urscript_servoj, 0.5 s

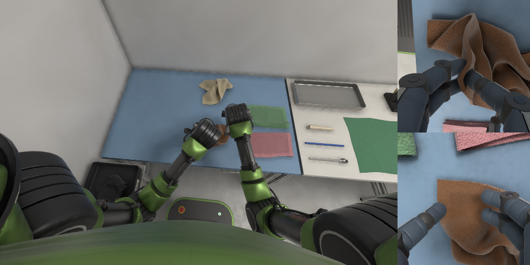R joints -19 2 109 -13 -74 -161, 516 -98 852, 0 -1 -100, -100 1 0, 38, tips 0 -28 146, 12 27 146, -12 27 146. L joints -40 -3 122 -25 -86 -144, 411 10 888, 0 0 -100, 100 4 0, 0, tips 0 6 146, 12 -4 148, -12 -3 146. Torso joints 617. Base. Head 6 63. Camera 95 6 1602, 45 5 -89, 10 -99 0
servoj([-0.3318, 0.0394, 1.9061, -0.2331, -1.2866, -2.8099]) # right
rq_move(179) # right
set_thumb([0.000, -0.028, 0.146]) # right
set_index([0.012, 0.027, 0.146]) # right
set_middle([-0.012, 0.027, 0.146]) # right
servoj([-0.6903, -0.0601, 2.1248, -0.4438, -1.5078, -2.5106]) # left
rq_move(255) # left
set_thumb([0.000, 0.006, 0.146]) # left
set_index([0.012, -0.004, 0.148]) # left
set_middle([-0.012, -0.003, 0.146]) # left
set_torso([0.617])
set_base([0.000, 0.000, 0.0000])
set_head([0.1009, 1.0998])

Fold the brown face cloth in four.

servoj([-0.3296, 0.0150, 1.8393, -0.2248, -1.1891, -2.8036]) # right
set_thumb([0.000, -0.026, 0.124]) # left
set_index([0.012, 0.024, 0.131]) # left
set_middle([-0.012, 0.021, 0.132]) # left
set_base([0.000, 0.000, 0.0001])
set_head([0.1029, 1.0995])
